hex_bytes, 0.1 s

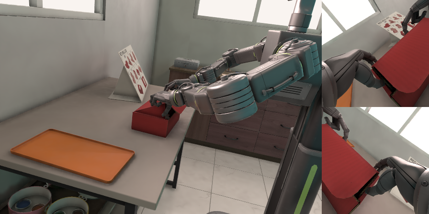R 95 347 1130, -43 89 -15, -90 -44 -3, 54, tips 12 6 105, 20 73 105, 5 72 105, -8 34 54, -18 33 48. L 33 346 942, -26 89 38, 70 44 -56, 52, tips 11 -8 105, 20 -73 105, 5 -71 105, -8 -34 53, -18 -33 48. Base. Camera 1261, 4 34 94, 99 -12 0

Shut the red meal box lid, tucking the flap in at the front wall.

7A58177918698478303227FE7BF7F380182F80080082F80080D8008048008008007817CF7B477484D7C93E77F481F80080A7E68007FE7D88008008008107FC7FF81A800800800
